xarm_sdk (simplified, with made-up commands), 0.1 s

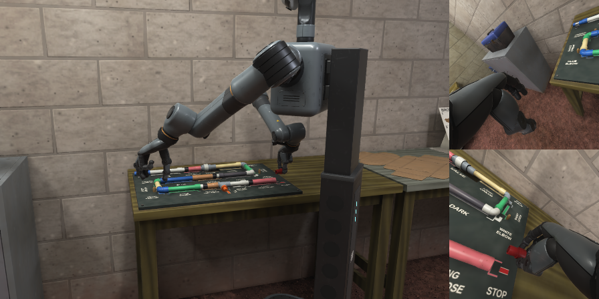R 182 -204 63, 0 -1 -100, 56 -83 1, 8, tips 17 33 123, 25 68 125, 6 48 124, -14 43 56. L 386 456 184, 0 1 -100, -99 -14 0, 56, tips 16 -11 123, 27 -83 124, 6 -83 124, -13 -40 67. Base. Camera -360 1380 543, 46 -86 -23, -88 -47 0
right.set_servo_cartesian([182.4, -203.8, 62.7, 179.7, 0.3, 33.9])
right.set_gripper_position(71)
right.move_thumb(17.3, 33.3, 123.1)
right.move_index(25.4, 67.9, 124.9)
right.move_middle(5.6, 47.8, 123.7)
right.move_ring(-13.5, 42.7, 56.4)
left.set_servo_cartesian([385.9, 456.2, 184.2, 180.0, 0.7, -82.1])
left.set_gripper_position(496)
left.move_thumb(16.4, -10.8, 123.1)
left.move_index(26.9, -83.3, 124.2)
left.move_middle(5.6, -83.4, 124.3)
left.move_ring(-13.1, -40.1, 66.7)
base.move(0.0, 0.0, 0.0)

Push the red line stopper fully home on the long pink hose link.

right.set_servo_cartesian([185.3, -202.2, 56.6, 179.5, 0.1, 34.3])
right.set_gripper_position(5)
right.move_thumb(19.0, 44.8, 119.8)
right.move_index(24.4, 58.0, 122.2)
right.move_middle(5.6, 46.2, 123.4)
right.move_ring(-13.4, 42.7, 56.3)
left.set_servo_cartesian([385.5, 455.6, 184.6, 180.0, 0.7, -82.1])
left.set_gripper_position(499)
left.move_thumb(16.3, -10.7, 123.1)
left.move_index(27.3, -83.3, 124.3)
left.move_middle(5.6, -83.7, 124.3)
left.move_ring(-13.1, -40.1, 66.8)
base.move(-0.1, 0.0, 0.0)
